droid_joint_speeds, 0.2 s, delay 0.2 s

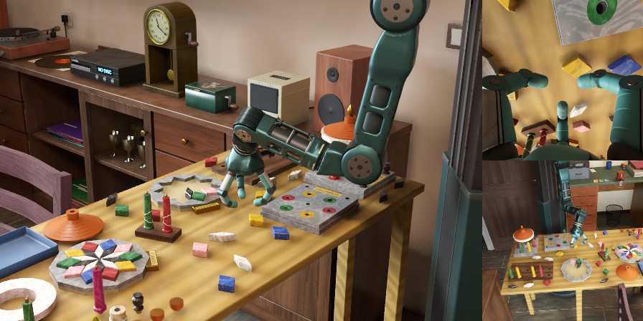R joints 17 3 106 -34 -87 -124, 393 -159 890, 1 0 -100, -22 98 0, 48, tips 0 -32 137, 28 16 136, -28 16 137. Torso joints 774. Base. Camera 326 1380 1615, 4 -93 -37, -100 -5 0

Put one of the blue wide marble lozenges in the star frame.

[-0.42, -0.38, 0.33, -0.24, -0.58, 0.79, 0.68, 0.000, 0.000, 0.000, 0.000, 0.000, 0.000, 0.000, 0.000, 0.000, 0.000, 0.000, 0.000, 0.00]
